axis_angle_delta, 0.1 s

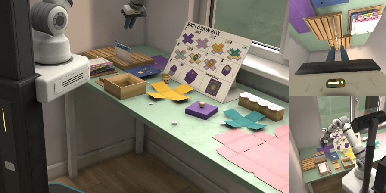R 672 15 198, 18 42 -89, -89 46 4, 17. Base. Camera -1118 -1030 713, 81 43 -40, 47 -88 3

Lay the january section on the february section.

position: 0.0 0.0 0.0; rotation: 0.34 -0.30 0.89 0.1; gripper: 2.0
base: 0.0 0.0 0.0
